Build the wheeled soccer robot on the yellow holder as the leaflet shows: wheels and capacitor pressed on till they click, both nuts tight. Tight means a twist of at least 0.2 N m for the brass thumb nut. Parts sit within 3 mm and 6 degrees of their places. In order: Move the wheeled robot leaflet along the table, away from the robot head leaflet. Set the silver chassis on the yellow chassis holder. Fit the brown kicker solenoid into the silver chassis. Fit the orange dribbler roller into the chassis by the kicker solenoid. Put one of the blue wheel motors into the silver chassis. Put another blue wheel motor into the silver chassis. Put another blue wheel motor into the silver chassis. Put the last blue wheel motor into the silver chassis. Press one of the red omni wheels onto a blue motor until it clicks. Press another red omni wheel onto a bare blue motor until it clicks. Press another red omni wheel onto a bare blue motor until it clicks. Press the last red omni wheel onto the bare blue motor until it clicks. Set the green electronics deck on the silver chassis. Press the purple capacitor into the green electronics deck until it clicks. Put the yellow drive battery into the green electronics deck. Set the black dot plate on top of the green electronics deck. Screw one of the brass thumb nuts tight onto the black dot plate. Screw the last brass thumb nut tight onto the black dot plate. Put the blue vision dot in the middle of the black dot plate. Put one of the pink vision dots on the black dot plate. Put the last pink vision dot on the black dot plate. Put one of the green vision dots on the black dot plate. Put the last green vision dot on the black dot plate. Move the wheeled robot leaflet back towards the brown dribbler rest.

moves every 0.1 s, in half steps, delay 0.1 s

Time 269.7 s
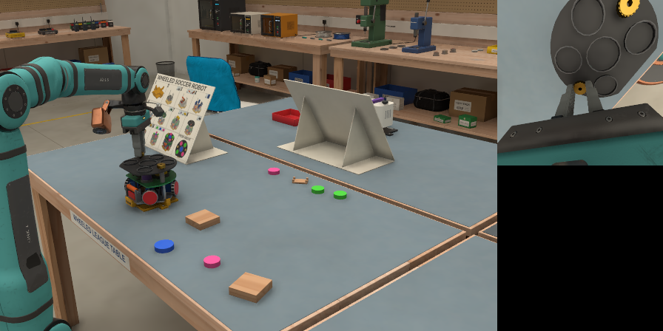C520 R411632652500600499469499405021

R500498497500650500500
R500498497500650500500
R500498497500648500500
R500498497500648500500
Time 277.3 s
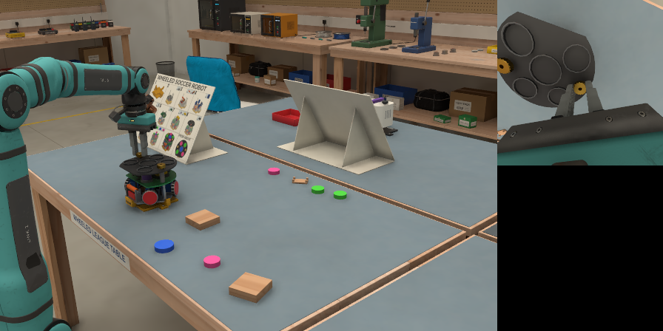C520 R411632652500600500411500546021

R500498497501640499500
R500498497500642500500
R500498497500642500500
R500498497500642500500
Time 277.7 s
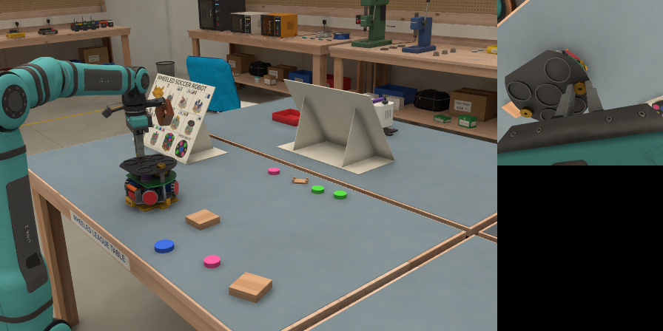C520 R411632652500600500471500596021

R500498497499642499500
R500498497499642499500
R500498497500642500500
R500498497500642500500
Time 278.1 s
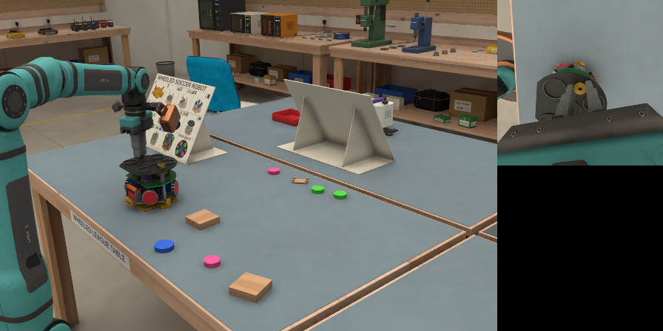C520 R411632652500600500549500587021

R500498497500642500500
R500498497500642500500
R500498497500618500500
R499498496500574500500
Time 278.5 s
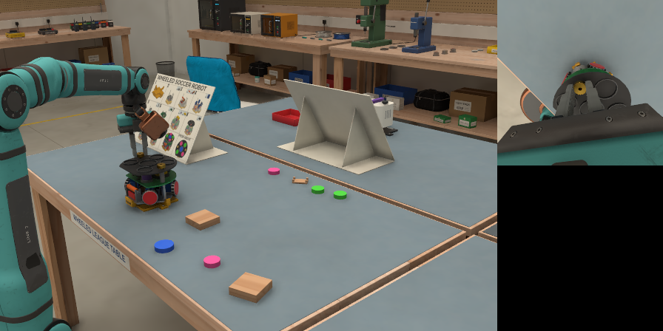C520 R411632652500600501597500525021

hold
hold
hold
hold
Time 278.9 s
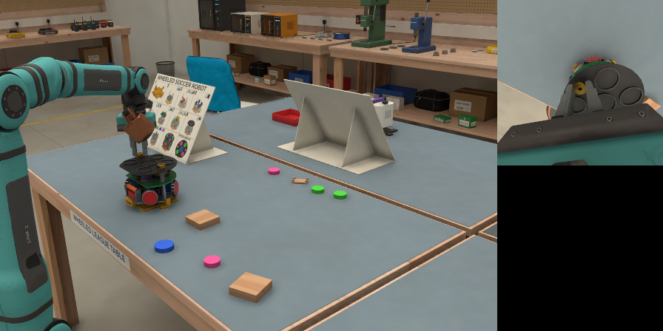C520 R411632652500600501600500493021

R500498497
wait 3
R500498497500498500512
R499498496500490500500
R499498496500452500500
R499498496500410500500
